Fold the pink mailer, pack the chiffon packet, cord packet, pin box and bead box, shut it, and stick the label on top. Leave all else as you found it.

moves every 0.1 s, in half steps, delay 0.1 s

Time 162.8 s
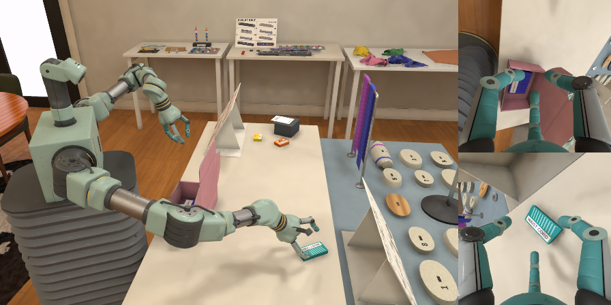C529 R561715489564572527434570472086t500449647i544526647m456525647e468651434 L446669593537593501572470562040t500528646i524486647m476486647e393619654

R519520509t500504500i496498500m503498500
R537540517500498500500i495497500m505497500
R548554523t500503500i498499500m503499500
R543546520t500505500i496497500m504498500
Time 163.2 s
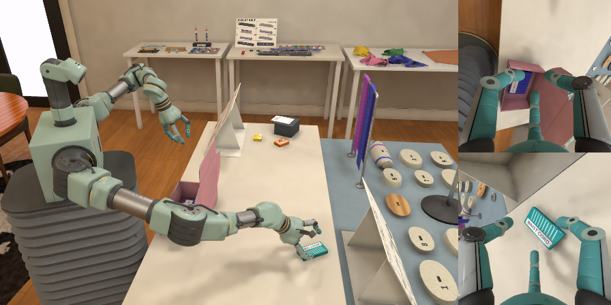C529 R565719491563572528434569472079t500453647i541524647m459523647e469653438 L446669593537593501572470562040t500528646i524486647m476486647e393619654

R530532516499500499500t500505500i496497500m504498500
R518520508i496497500
R507508505t500503499i496498499m504497499
R500502500t500507499i492496499m508495499
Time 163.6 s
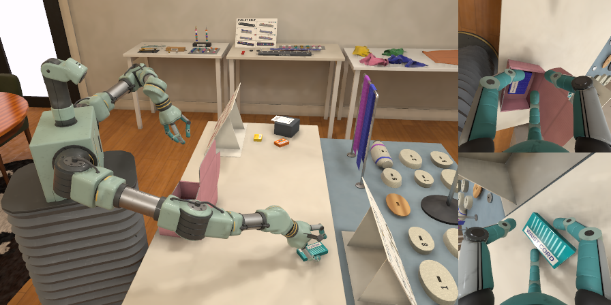C529 R571726493563572528434569471070t500457647i537521647m463522647e471659449 L447669593537593501572470562040t500528646i524486647m476486647e393619654

Rt500501500i499500500m501500500
Rt500502501i498499501m502499501
Rt500509501i496498501m503498501
Rt500510500i496498500
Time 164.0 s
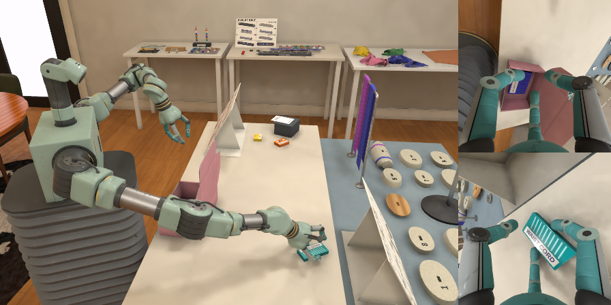C529 R571726493564572528434569471061t500461647i534519647m467519647e471660451 L446669593537593501572470562040t500528646i524486647m476486647e393619654

Rt500506500i495497500m505497500
Rt500501499i496498499m504498499
Rt500503498i492496497m508496497
Rt500507497i487494496m512494496
